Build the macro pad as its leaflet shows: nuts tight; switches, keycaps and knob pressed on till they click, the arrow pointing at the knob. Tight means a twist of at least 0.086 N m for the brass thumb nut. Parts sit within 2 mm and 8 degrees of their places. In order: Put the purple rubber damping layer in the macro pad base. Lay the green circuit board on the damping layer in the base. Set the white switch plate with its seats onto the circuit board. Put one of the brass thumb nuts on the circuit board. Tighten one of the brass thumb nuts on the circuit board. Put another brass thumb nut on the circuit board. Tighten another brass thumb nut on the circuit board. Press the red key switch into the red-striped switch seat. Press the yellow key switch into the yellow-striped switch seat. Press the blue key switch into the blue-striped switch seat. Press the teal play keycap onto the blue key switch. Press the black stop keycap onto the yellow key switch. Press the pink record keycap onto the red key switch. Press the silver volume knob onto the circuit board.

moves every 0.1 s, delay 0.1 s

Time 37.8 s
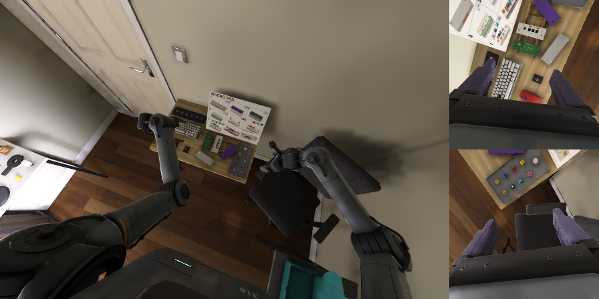C568 R559691311481595525569495573094e605617228 L444684352544586526485535407094e455641265

hold
B501503500
B505511500
B511521500
B516531499
B520540499
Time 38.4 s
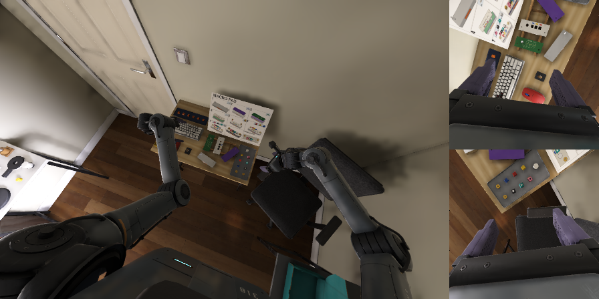C569 R552693307481595525569495572094e598619222 L436685348544586526485535407094e449642260

B523548499
B525553499
B527556499
B527557499
B527556499
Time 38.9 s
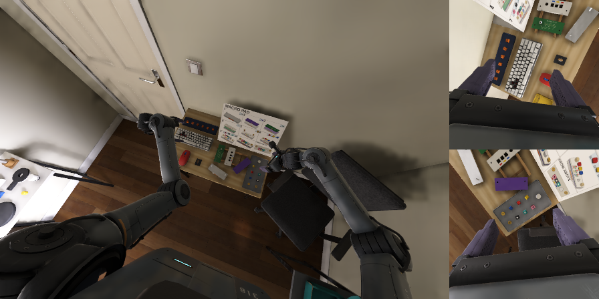C568 R554693312481595525569495572094e602619226 L439686354544586525485535408094e453643264

B526553499
B523548499
B520541499
B516533499
B512523499
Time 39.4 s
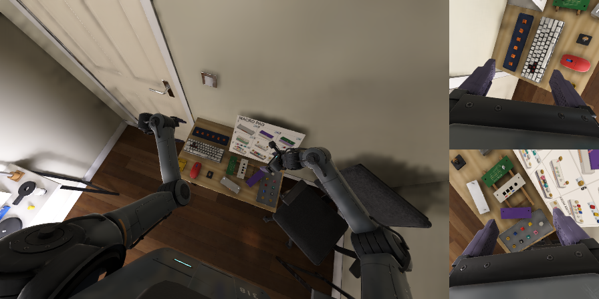C569 R556694308481595525568495573094e605619224 L441686348544586526486535407094e455643259

B507513500
hold
hold
hold
hold
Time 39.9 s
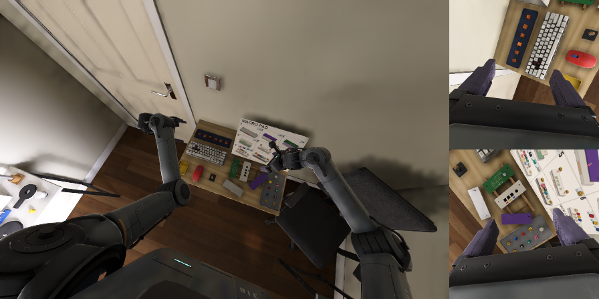C568 R557691307481595525569495573094e603616224 L442683348544586526486535407094e453640261

hold
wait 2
R500503500 L500503500e500503500
R500508500e500508500 L500508500e500508500
R500514500e500514500 L500514500e500514500
R500519500e500519500 L500519500e501518500
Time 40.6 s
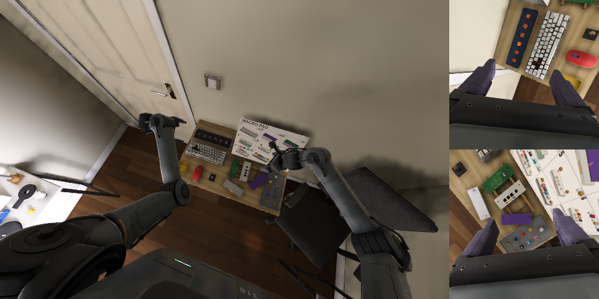C568 R557691307481595525569495573094e603617224 L442684348544586526486535407094e453640261

R500524500e499521500 L500524500e503519501
R500525500e499522500 L500526500e504518502
R500522500e500521500 L500523500e502519501
R500520500e500520500 L500520500e500521499
R500519500e500520500 L500519500e499521499
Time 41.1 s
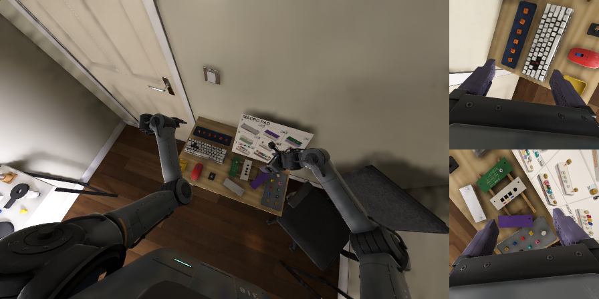C568 R558695311481595525568495573094e604620228 L442688351544586526487535407094e456642264

R500520500e500520500 L500520499e499521500
R500520500e500520500 L500520500e499520500
R500521500e500521500 L500521500e501520500
R500519500e500520500 L500519500e500520499
R500519500e500519500 L500519500e499520500
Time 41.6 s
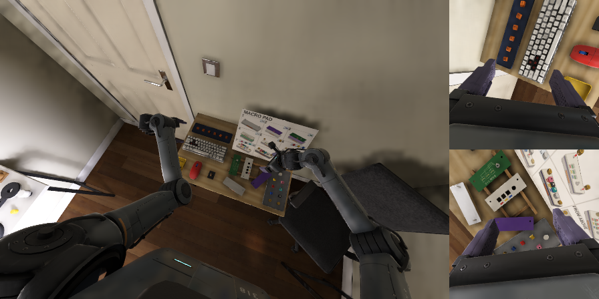C569 R558694308481595525568495573094e604619225 L442687348544586526487535407094e456641261

R500520500e500520500 L500520500e500520500
R500519500e500520500 L500519500e500520500
R500517500e501519500 L500517500e498521499
R500513500e502518501 L500513500e494522498
R500507500e501511500 L500507500e496514499
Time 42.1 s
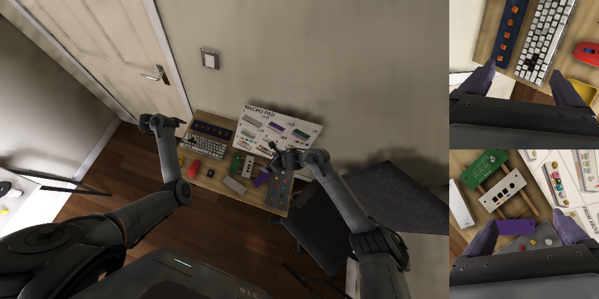C569 R556692307481595525569495572094e601617223 L441684349544586525485535408094e453639262

hold
hold
hold
hold
R500498499 L500500500501501501472
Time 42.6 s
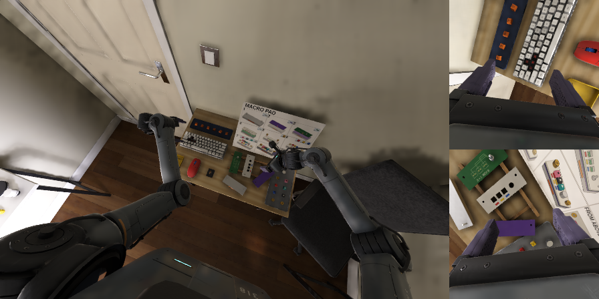C569 R559695306482595525570495572094e603621222 L444687349545586525484535408094e454644262

R502485496501503501500 L500499503504509505500
R506472491502506503500 L501498504508517510500
R515469478503511504500 L502497504510522513500
R523473464504515506500 L504497503511525514500
R527483454506517507500 L506498503513527516500
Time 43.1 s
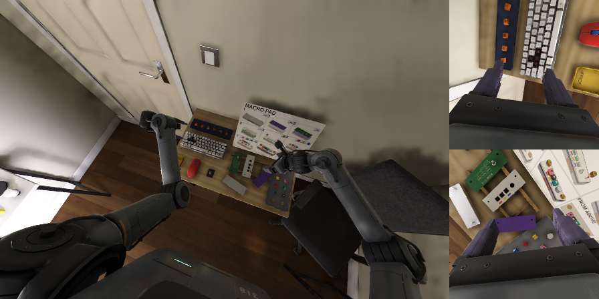C569 R560686303481594529575495566094e609618215 L444686350540588525464540416069e454645260

R529493451507518507500 L509497503514529517500
R531499450508519506500 L511497501514531518500
R530500450508519506500 L513497501514533519500
R529502451508517505500 L517497500514534519500
R528504456507514503500 L519497499515535520500
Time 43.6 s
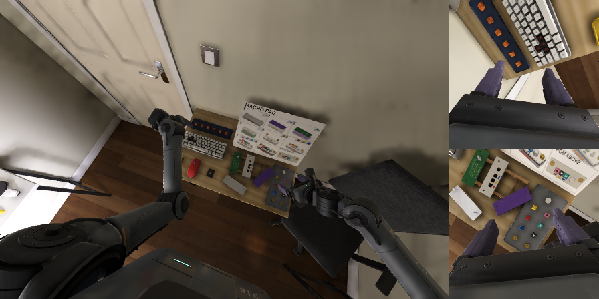C569 R577680274484586548594499533094e623604175 L450684352524592530411534468066e453648252

R521507466505510502500 L522497497516537522500
R514509478504506501500 L525498496516538522500
R507507489 L529499494515539522500
L532499492516540524500e472506481
R500501500 L535500490516540524500
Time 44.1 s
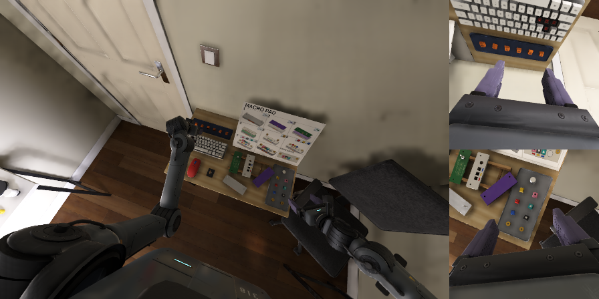C569 R587683258490581558598500517094e626586161 L463683350513589544410492542066e444652239

R500501500 L538501487515540524500
L541503485515540524500
L543504483515541525500
L545506480515541525500e461491525
L546508478515540524500e472490530
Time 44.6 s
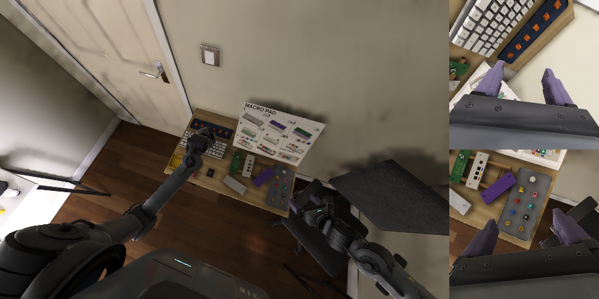C569 R587683258490581558598500517094e626586161 L485684341514579560479443579066e420652241

L547510475514540524500e483489533
L546512474514539524500e493489534
L547513472514539523500e502490531
L546514470513538523500
L545515469513537522500
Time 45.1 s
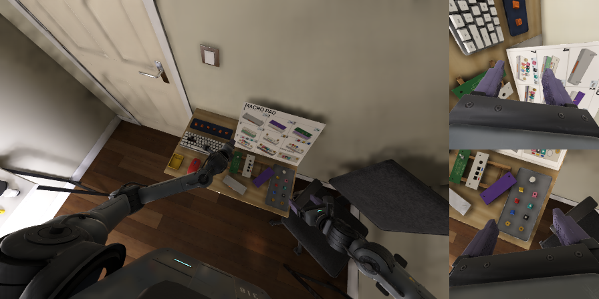C569 R587683258490581558598500517094e626586161 L511690326529570565561434544066e412646259

L544516469512536521500
L542517468511535520500
L541517467510534518500
L537517468509532517500
L534517469509530516500
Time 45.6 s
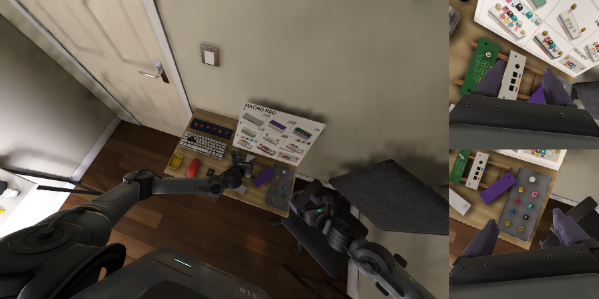C569 R587683258490581558598499517094e626586161 L534700308544570557590464475066e423642271

L532517470508528514500
L530517472507526513500e525498502
L526515474506524512500
L521513477505520510500
L512508487502512506500
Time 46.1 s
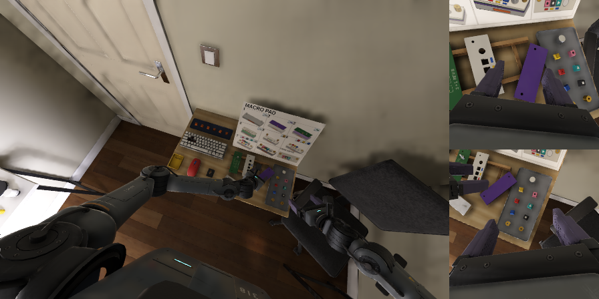C569 R587683258490581558598500517094e626586161 L551709292551575543569495428066e437641274

L504502495500505502500
hold
hold
hold
hold
hold
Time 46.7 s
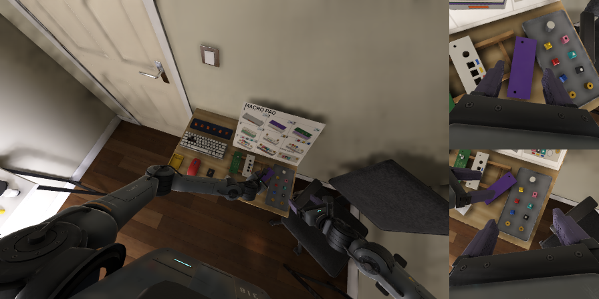C569 R587683258490581558598500517094e626586161 L554711288552576539561500420066e440640274

L506508505
L512515510
L514516511
L512516510
L507515506
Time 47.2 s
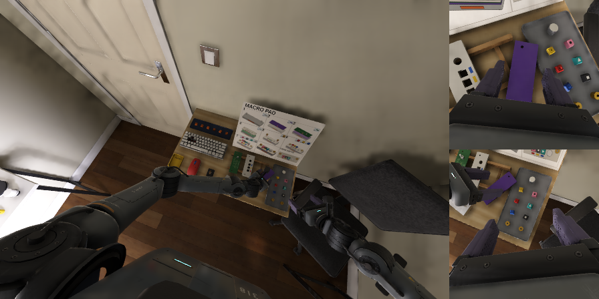C569 R587683258490581558598499517094e626586161 L559717292552576539561500421066e446640273

L502513501
L499510499
L499506500
L500502500
L500501500
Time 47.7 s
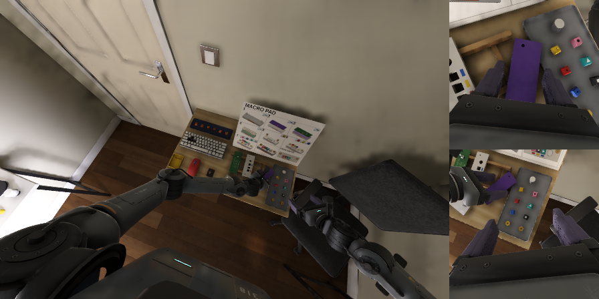C569 R587683258490581558598500517094e626586161 L560723293552576539561500421066e451640271

L500501500500499501460
L500500500501499501460
L500499500500500500460
L500500500
L500500501500500500460
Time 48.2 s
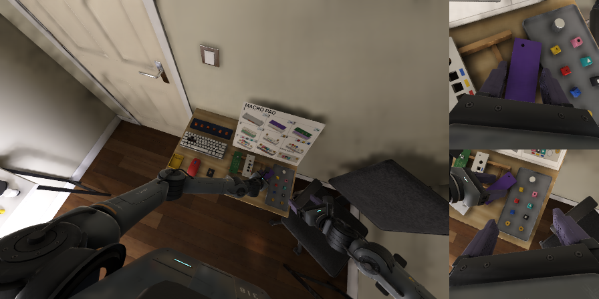C569 R587683258490581558598500517094e626586161 L560723293551577539561500421051e451640270

L500501500500500500490
L500501500500500500490
L500501500500500500490
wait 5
L499484500500503500500
L496469501500508500500
L484469505500520500500
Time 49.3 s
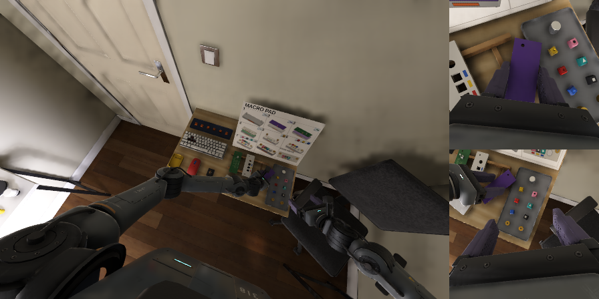C569 R587683258490581558598500517094e626586161 L560718293552576538558500419049e449640272

L471478507500531500500e453485530
L465488508500535500500
L467494506499536500500
L469497505499536500500
L467500506499536500500
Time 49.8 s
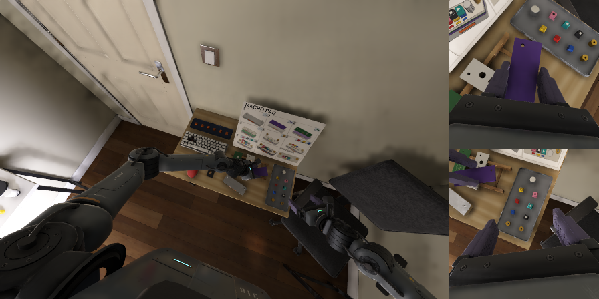C569 R587683258490581558598500517094e626586161 L545710296564576503504501400049e430631287

L464502506499536500500
L464503507499535500500
L470507506499528500500
L478510505499519501500
L488508502500510501500
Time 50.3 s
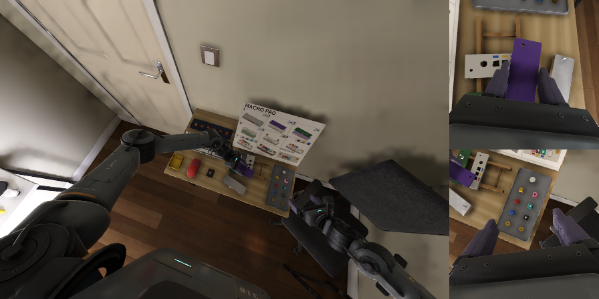C569 R587683258490581558598500517094e626586161 L527712300555576466447500415049e429618298

L495503501500504500500
L498501500500501500500
hold
hold
hold
L496498486
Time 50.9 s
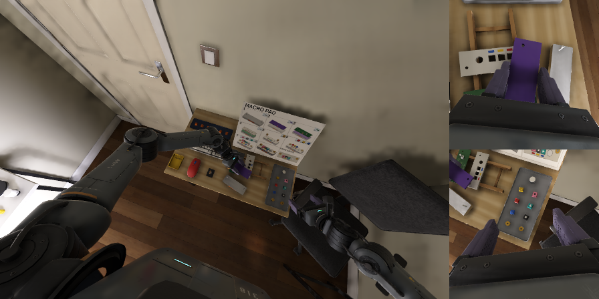C569 R587683258490581558598500517094e626586161 L525714300553577463442500418049e432617299

L491497471
L486499461
L486500458
L489506467
L494511481
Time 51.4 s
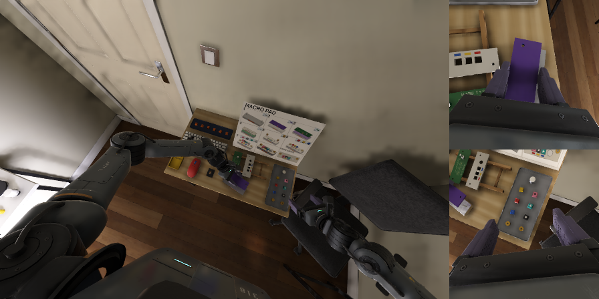C569 R587683258490581558598500517094e626586161 L518713283552577463442500418049e421619297

L498509492
L499504497
hold
hold
L500500500
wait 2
L500502500
